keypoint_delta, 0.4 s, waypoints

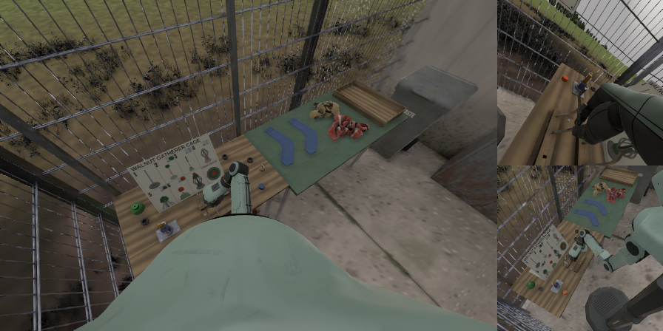R -177 884 352, -12 99 -6, -93 -13 -35, 0, tips 19 47 149, 22 67 151, 8 53 89, -14 49 79. Base. Camera 979, 0 83 56, 100 0 0

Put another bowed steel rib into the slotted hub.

R500477500t502516494i503486494m500500493r500500495 B500500500
